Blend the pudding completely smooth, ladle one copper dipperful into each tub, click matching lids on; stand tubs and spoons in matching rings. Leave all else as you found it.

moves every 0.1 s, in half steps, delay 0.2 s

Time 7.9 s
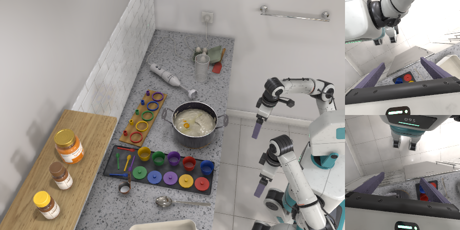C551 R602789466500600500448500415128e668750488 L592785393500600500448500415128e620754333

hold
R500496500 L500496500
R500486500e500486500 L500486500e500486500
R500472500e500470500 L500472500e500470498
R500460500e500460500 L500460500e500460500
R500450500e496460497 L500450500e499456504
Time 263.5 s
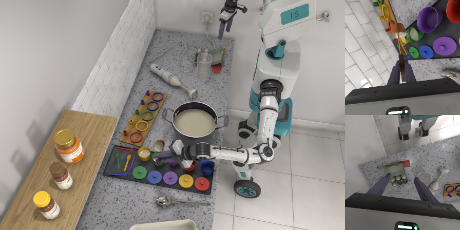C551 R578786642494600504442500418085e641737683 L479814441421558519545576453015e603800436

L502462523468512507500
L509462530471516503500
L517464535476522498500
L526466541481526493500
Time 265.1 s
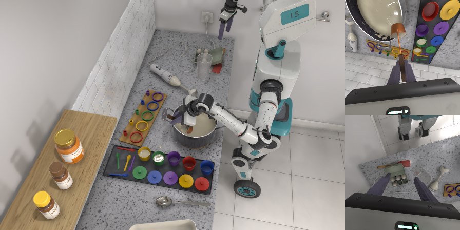C551 R578786642494600504442500418085e641737683 L500787478453583529486526404015e593770439

L508528574478532496500e476466520
L508528576481530495500e474462524
L510532575481528495500e473464526
L510540564482526499500e478476521
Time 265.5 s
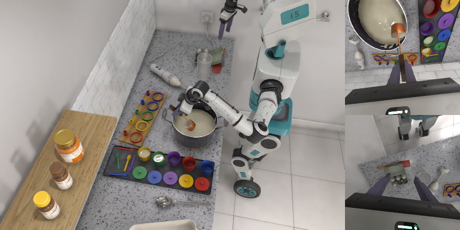C551 R578786642494600504442500418085e641737683 L502793494462589524465510407015e587763443

L508554548486520502500e486496510
L508572528495512503500e497522493
L508584511501506506500e512546478
L508582499506502511500
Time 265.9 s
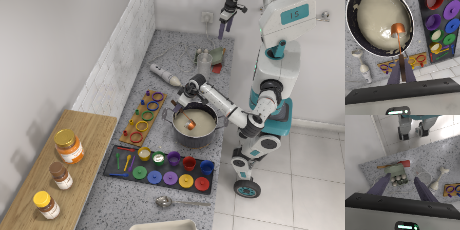C551 R578786642494600504442500418085e641737683 L504805505465592520451500413015e584762446

L509568495508502513500
L507538497507500509500
hold
L500500502500500500500
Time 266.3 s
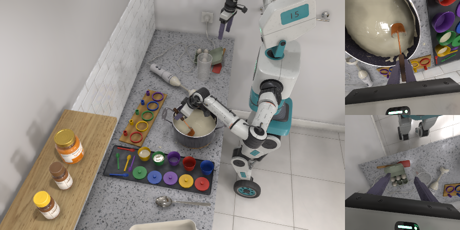C551 R578786642494600504442500418085e641737683 L506819505458587525450500413015e590774440

hold
L500502498
L505506495506500511500
L511508494513500522500
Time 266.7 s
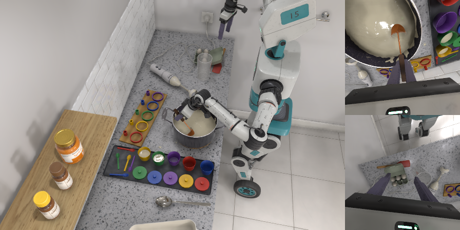C551 R578786642494600504442500418085e641737683 L506820505458587525450500413015e590775440

L515498492518500529500
L515490492519500531500
L513490492521500534500
L516494490519500533500e582612509
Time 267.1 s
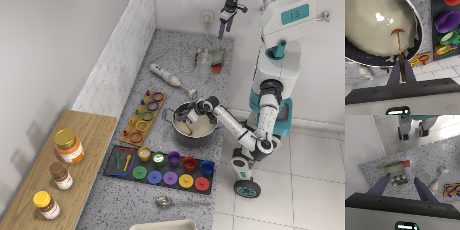C551 R578786642494600504442499418085e641737683 L509818503441574534450500413015e602795435

L518496489519500533500e586606522
L522498487519500531500e590602533
L525502486519500531500e596596546
L525504486519502531500
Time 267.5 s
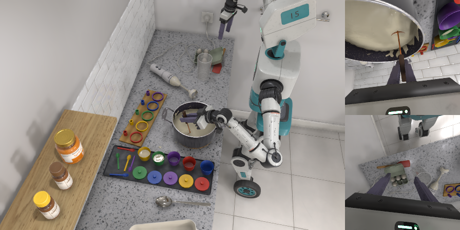C551 R578786642494600504442500418085e641737683 L513816501425551543450500413015e620819439

L525504484518502529500
L525504486514500525500
L518502489509498518500
L511502492506500511500
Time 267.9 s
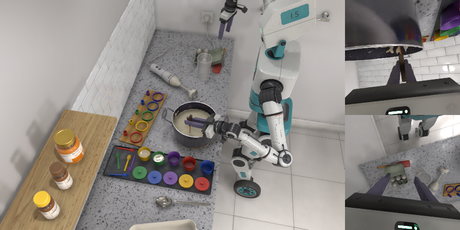C551 R578786642494600504442500418085e641737683 L518817498417527548450500413015e640835452

L505500495503500505500
hold
hold
hold
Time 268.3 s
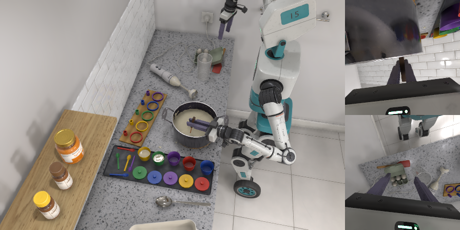C551 R578786642494600504442500418085e641737683 L520817497415521549450500413015e644837456

hold
hold
hold
L500488502
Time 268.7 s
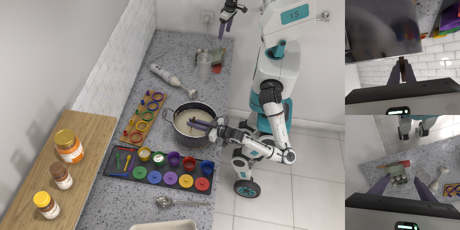C551 R578786642494600504442500418085e641737683 L520817497415521549450500413015e644837456

L500472502
L500444500
L500420498
L499406496
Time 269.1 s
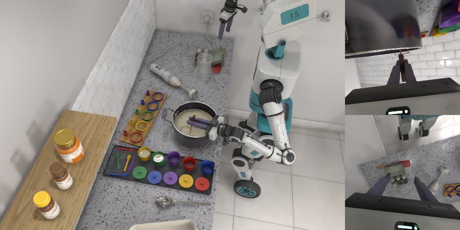C551 R578786642494600504442500418085e641737683 L520811497415522548450501413015e641835453

L495402491502496502500
L486410471502486502500
L477426452500478502500
L470450436502472500500
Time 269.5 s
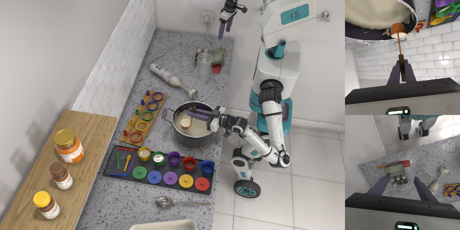C551 R578786642494600504442500418085e641737683 L519791494413522545454501411015e629827445

L468472424507468495500e484472483
L468496420512468490500
L472516423514470486500
L473528427517472484500
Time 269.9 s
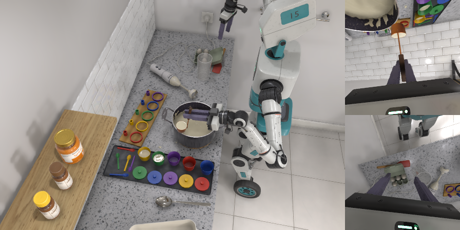C551 R578786642494600504442500418085e641737683 L512784478406524526475506403015e624821441

L475532429517472483500
L476536435519476481500
L476536446523482482500
L477540454525486482500
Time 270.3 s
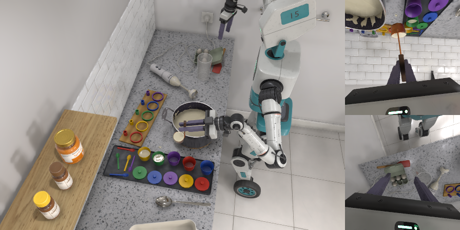C551 R578786642494600504442500418085e641737683 L506791463407534511496521402015e622818439

L479542464528488480500e489482492
L481542469530490479500e489480490
L481542469530492480500
L483540469530492480500
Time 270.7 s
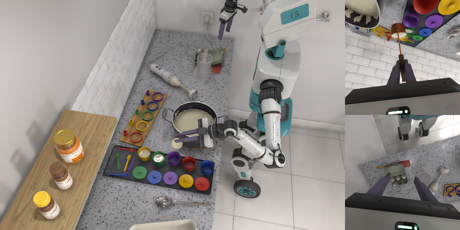C551 R578786642494600504442500418085e641737683 L501800454412546511510541409015e620815438

L482536471531490481500
L486532471531490483500
L488530472531492483500
L490530472531492483500
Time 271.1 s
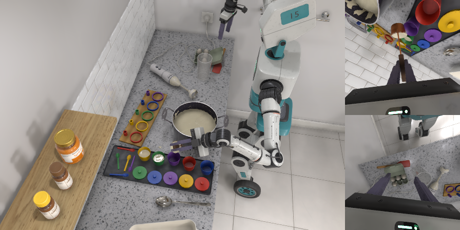C551 R578786642494600504442500418085e641737683 L497808448418555518522558422015e616812437

L490528474531490483500
L492528474531490483500
L494526477531492485500
L496528477533492485500
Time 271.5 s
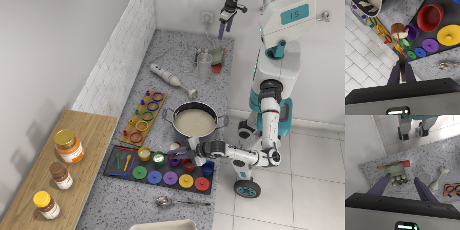C551 R578786642494600504442500418085e641737683 L495815442425560527536571440015e612809436

L497530479533490485500
L499532480533490485500e490486498
L499532482533490487500e488488498
L501532482534492487500e486490500
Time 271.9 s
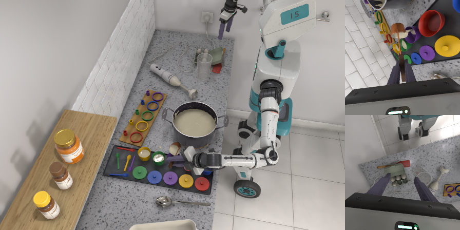C551 R578786642494600504442500418085e641737683 L495822437430561537548579461015e609806436

L501532484534492487500e486492502
L502530486534492487500e486492502
L504530488534490489500
L506530491534490489500
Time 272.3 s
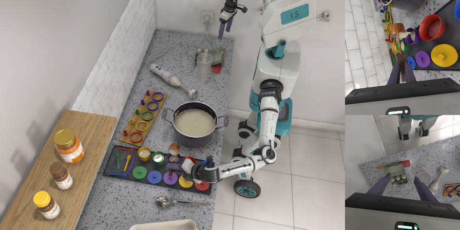C551 R578786642494600504442500418085e641737683 L495829434433556548557581486015e605804436

L505528493534492489500
L505526495532494491500
L505522497528494492500
L504516499519494493500
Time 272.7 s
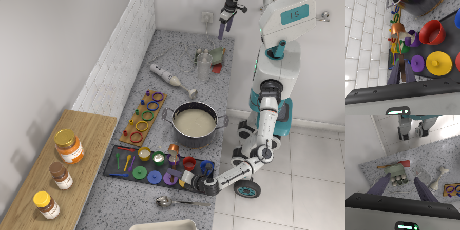C551 R578786642494600504442500418085e641737683 L496835432433547558563577510015e602805437

L502510498513496496500
L502506500
L502502500504500499500
hold
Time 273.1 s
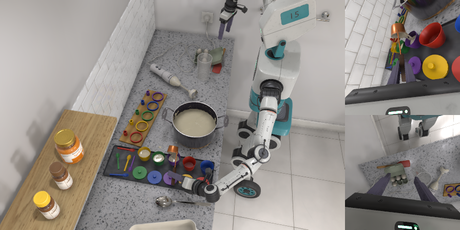C551 R578786642494600504442500418085e641737683 L496838432433543560565573520015e600806438

hold
L500500500
hold
hold
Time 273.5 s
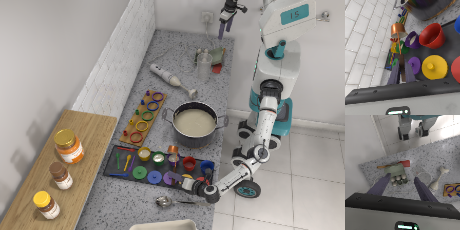C551 R578786642494600504442500418085e641737683 L497838432433543561566573520015e599806438

L500502500502500500500
L502504500506498499500
L502506500508498499500
L502506500508498499500
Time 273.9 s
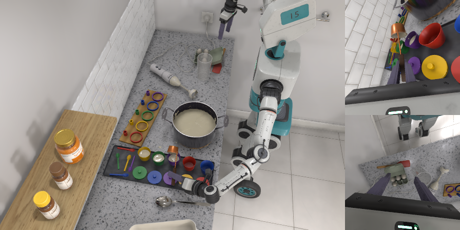C551 R578786642494600504442500418085e641737683 L497838431433542561566572522015e599807438

L502508502511498498500
L504508503512498498500
L504508501511498498500
L502506500509498497500
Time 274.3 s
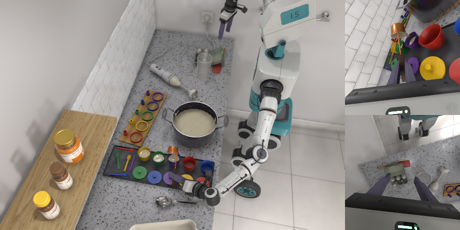C551 R578786642494600504442500418085e641737683 L497840432433538563566569528015e598808439

L502504502509498497500
L502504500506498499500
L502504500504498499500
hold
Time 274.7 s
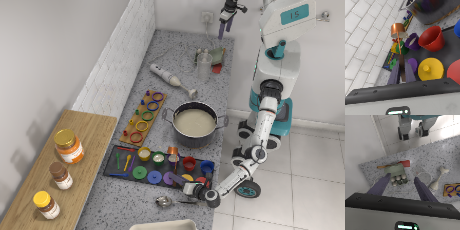C551 R578786642494600504442500418085e641737683 L498841432432536564567567533015e597809440

L500500500502500500500
L500500500
hold
hold
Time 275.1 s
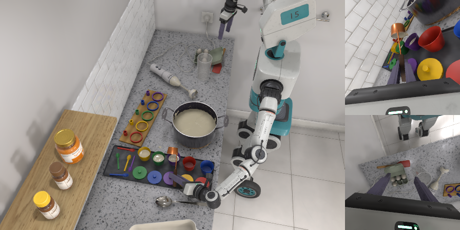C551 R578786642494600504442500418085e641737683 L498841432432535565567566534015e597810440

L500496500496502501500
L498490502489502502500
L496482501481504505500
L496476501475506506500e518476487
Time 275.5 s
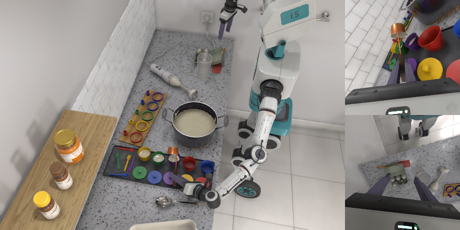C551 R578786642494600504442500418085e641737683 L497841432432537564566568531015e598809440

L494470501470508507500
L493468503466508509500
L493468503466508511500
L495466505466508511500
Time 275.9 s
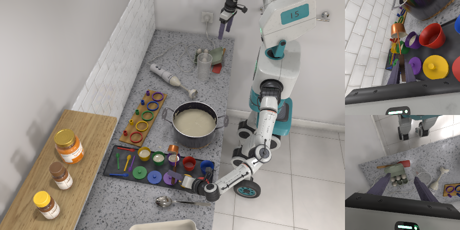C551 R578786642494600504442500418085e641737683 L496835432433547558564576511015e602804437

L496466510466508513500
L500466514467508513500
L501464516467508513500
L503464519467508515500
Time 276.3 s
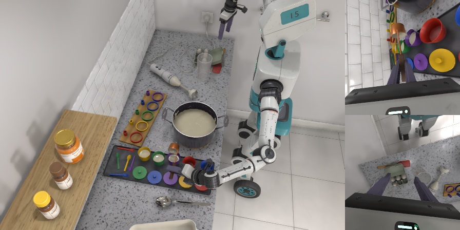C551 R578786642494600504442500418085e641737683 L495828434432555548556581486015e607804436

L503464521467510515500
L503464521467510515500
L503464521467508515500
L503464521467508513500
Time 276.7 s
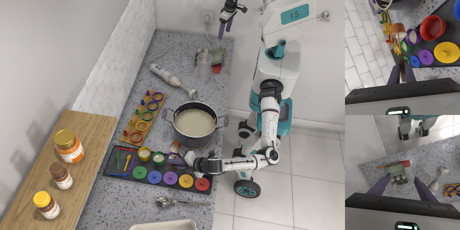C551 R578786642494600504442500418085e641737683 L496820438428559538546580461015e610807436

L501464520467508513500e511496498
L501462520467510515500e511496498
L502460525469510513500
L503456531472512512500
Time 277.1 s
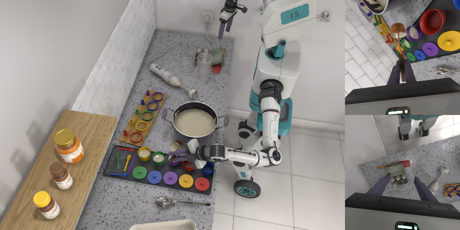C551 R578786642494600504442500418085e641736683 L496812443424559527534572439015e613807436

L501450543474518508500
L501440557477524504500
L501432571480530499500
L501428579482532497500
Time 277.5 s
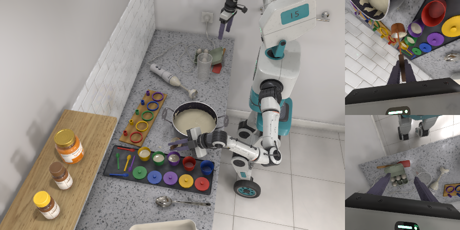C551 R578786642494600504442500418085e641736683 L497801452423559525521559422015e610803435

L501426581485534495500
L503428582485534495500
L503432580483532495500
L504442578483532495500
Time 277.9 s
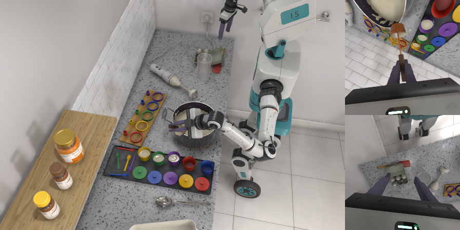C551 R578786642494600504442500418085e641736683 L497785469433566535501548412015e600788435

L505468572481530495500
L505496566477528492500
L509524558475526492500
L509540554475524492500e475476516
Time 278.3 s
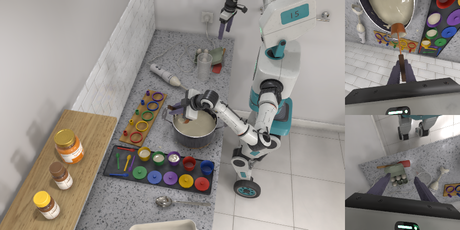C551 R578786642494600504442500418085e641736683 L498778485445574537482534407015e592773439

L510548552473524492500e470480520
L510548552473524490500
L510548552473524490500
L510548550473524492500
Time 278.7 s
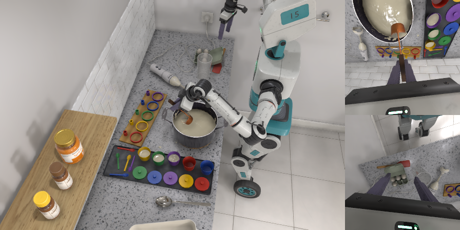C551 R578786642494600504442500418085e641737683 L500787497456585530467516407015e586767443

L509556544477522494500
L508564536485518495500
L507578519492510501500
L507586507499506506500
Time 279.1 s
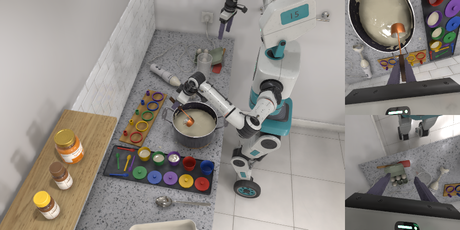C551 R578786642494600504442500418085e641737683 L502800507465591521453502412015e581763448

L509584497504502511500
L509572495508500511500
L507540497507500507500
L502512498502500502500
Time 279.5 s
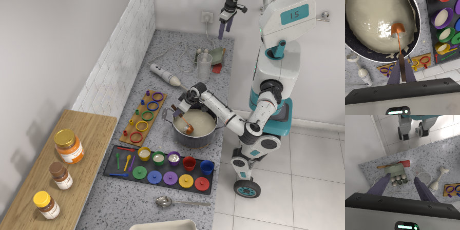C551 R578786642494600504442500418085e641737683 L504818507459588524451500413015e586773442

hold
hold
L505506497506500511500
L511508494512500524500
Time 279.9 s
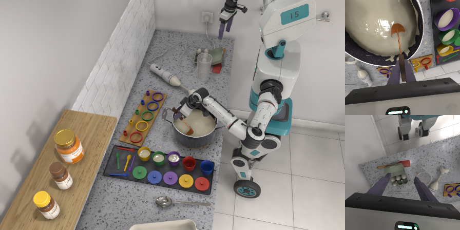C551 R578786642494600504442500418085e641737683 L504819507458588524451500413015e587774441

L515500492517500531500
L515490492519500531500
L515492492519500531500e584582481
L518494491521500532500e591578490
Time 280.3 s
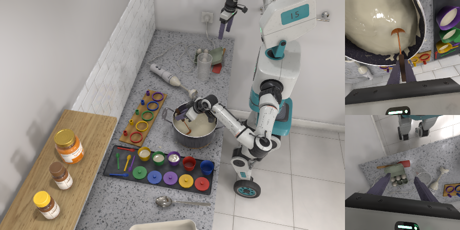C551 R579786642494600504442499418085e641737683 L507818506441574533451500413015e600789435

L520496487519500531500
L521498485519500531500
L523502485519502533500
L527504486519502531500
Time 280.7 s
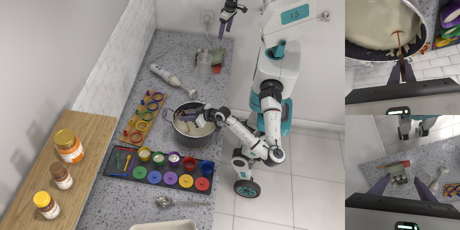C551 R578786642494600504442500418085e641737683 L511816503425551542451500413015e620807435

L527504486518500529500
L525504486514500525500e576556545
L518504489509500518500e552546541
L511502492506500511500e529534531
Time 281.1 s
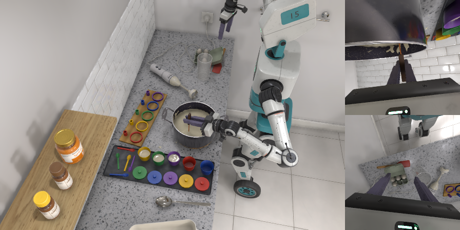C551 R578786642494600504442500418085e641737683 L517817500416527548450500413015e641822444

Le512518516
hold
L500500500500500500500
hold
